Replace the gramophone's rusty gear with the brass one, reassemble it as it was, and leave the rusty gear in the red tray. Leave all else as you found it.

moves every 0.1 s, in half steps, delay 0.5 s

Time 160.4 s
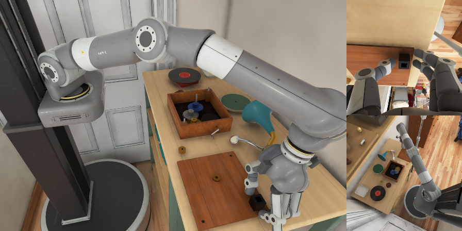C538 R557628324480598495524500403044t500465676i530532678m500532678r470622659e492545385

Rt500512500i500488500m500488500
Rt500504500i500498500m500498500r500503497
R499502502502500501500t500508497i500493497m500495498r500502498
Rt500520492i500483494m500487495r500499501
Rt500530486i500474490m500477491r500495504
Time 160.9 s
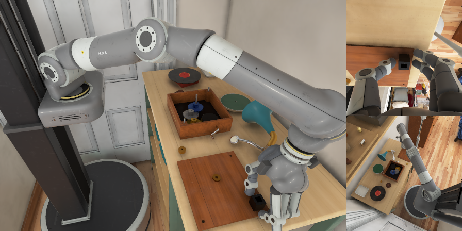C538 R557627324480598495524500403034t500470676i530527678m500527678r470622660e492545385

Ri500473490r500493506
Rt500530486i500472489m500478491r500492506
Rr500493505
Rr500495504
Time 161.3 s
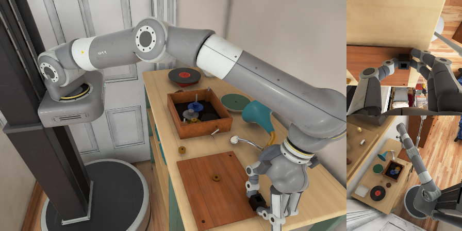C538 R557627324480598495524500403023t500475675i530525678m500521677r470620662e492545384

hold
hold
hold
Rr500499500
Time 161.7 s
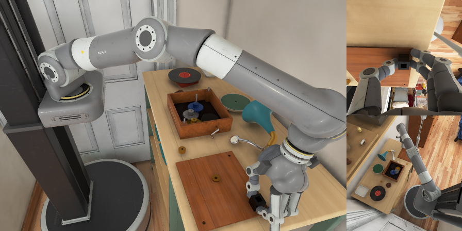C538 R557627324480598495524500403021t500475675i530525678m500520677r470610669e491544385

hold
R497500501499502502500r500497501
R497496501495504502500r500494503
R499490502492504503500r500493504
R499486502494502504500r500492504
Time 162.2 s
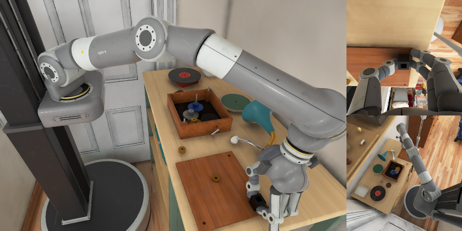C538 R557627324480598495524499403021t500475675i530524678m500520677r470608670e492544385

R499484502497502503500
R499480502
R499480502501500503500r500496502
hold
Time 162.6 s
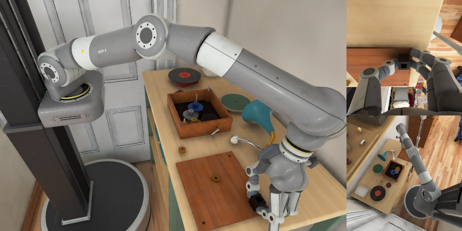C538 R557627324480597491522496402021t500476675i530524678m500520677r470603673e492543387

R498498499501500503500
hold
hold
hold
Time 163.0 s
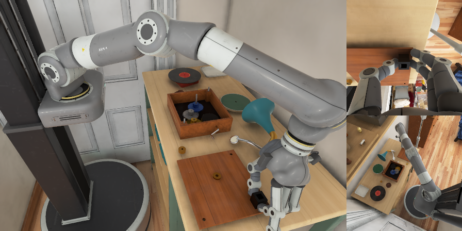C538 R557623325479597489521494402021t500476675i530524678m500520677r470597675e492542388

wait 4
R497496503
hold
R497496501501500503500
hold
hold
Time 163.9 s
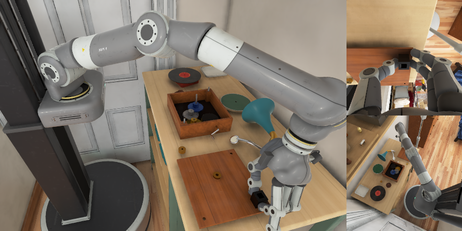C538 R557623324478597489521494402021t500476675i530524678m500520677r470594677e492542388

R497494501505500502500
R499486502508500501500
R498470510
R496452524
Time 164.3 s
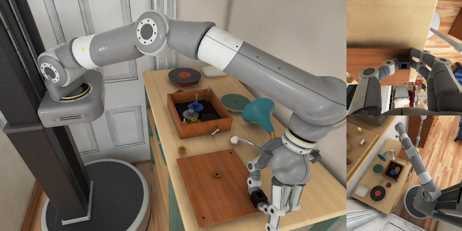C538 R557623324478597489521494402021t500476675i530524678m500520677r470594677e492542388

R493444550
R489448568
R488452576
R489452578
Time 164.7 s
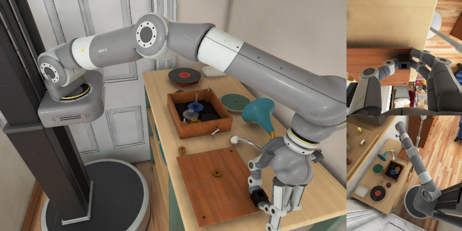C538 R557619326478597492521497402021t500476675i530524678m500520677r470594677e491542387

R491456579
R489462583
R488470585
R489476587
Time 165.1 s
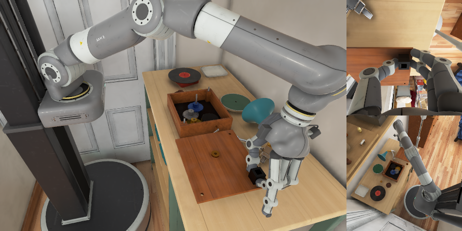C538 R555608340479597492521496402021t500476675i530524678m500520677r470594677e488529397

R489482587
R489484587
R489486589
R489488589
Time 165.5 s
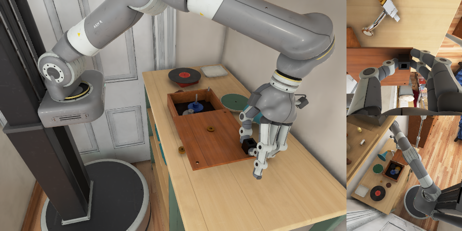C538 R553601356479597492521496402021t500476675i530524678m500520677r470594677e483517409

R489492589
R488494586
R488496586
R489498583
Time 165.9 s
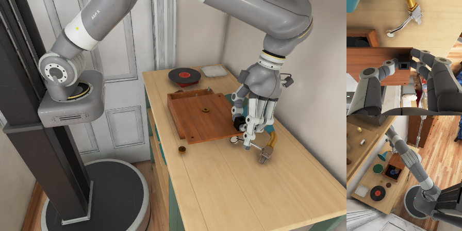C538 R551598376478597491521496402021t500476675i530524678m500520677r470594677e477510420

R493508560
R495514535
R498510514
R500502504
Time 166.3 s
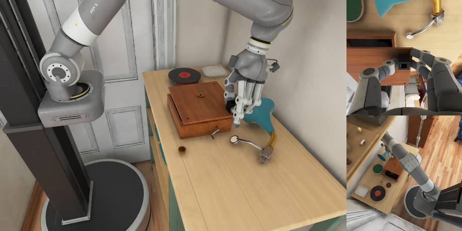C538 R549596397478597491521496402021t500476675i530524678m500520677r470594677e472505429

hold
hold
hold
hold
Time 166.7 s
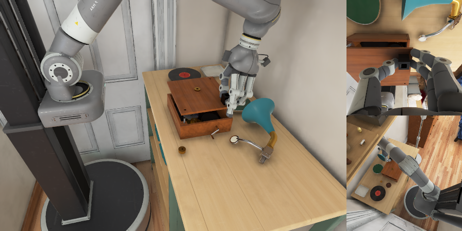C538 R548599404478597491521496402021t500476675i530524678m500520677r470594677e470505432

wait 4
R501498498
hold
hold
hold
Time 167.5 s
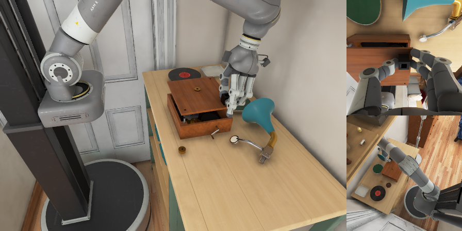C538 R548599404478597492521496402021t500476675i530524678m500520677r470594677e471505432

R497510501
R497522501501502503500i500472488m500479492
R497526501
R497526501
R499528502
R500532500
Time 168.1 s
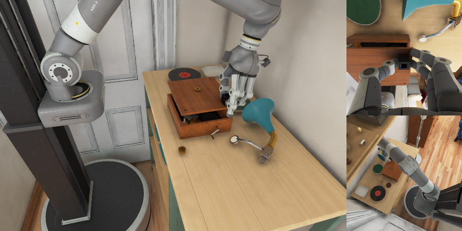C538 R548600404478597492521496402021t500476675i530524678m500520677r470594677e471505432

R500530500
R498522499
R500510500
R500502500
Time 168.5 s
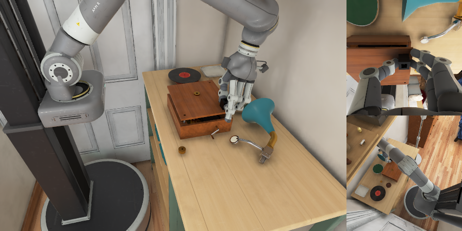C538 R548605404477597492520496402021t500476675i530524678m500521678r470594677e473507433

hold
hold
R500502500500500500500t500515495i500485495m500489496
Rt500499500i500499500m500499500
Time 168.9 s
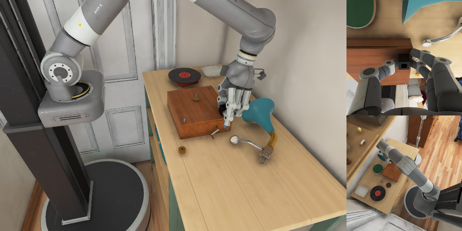C538 R548611404477597492520496402021t500476675i530524678m500521678r470594677e474508433

Rt500498500i500502500m500501500
Rt500497500i500503500m500502500
Rt500497500i500505500m500503500
Rt500492500i500509500m500510500r500509496
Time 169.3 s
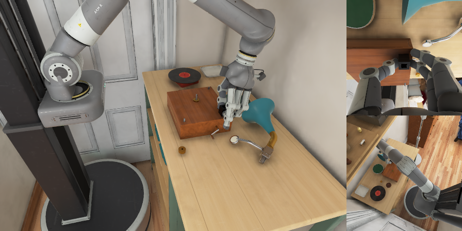C538 R548611404478597491520495402022t500476675i530524678m500521678r470594677e474508433

Ri500509500m500510500r500517491
Ri500505500m500507500r500522486
Ri500501500r500519487
hold
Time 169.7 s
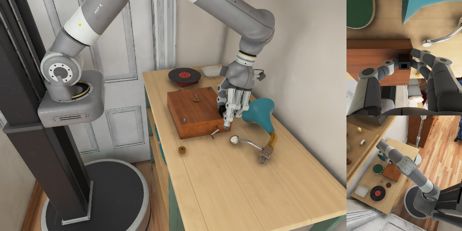C538 R548611404478597491520496402027t500473675i530526678m500524678r470594677e474508433

R500486500r500509493
R500464500t500500501r500505496
R498450499
R498450499r500502498
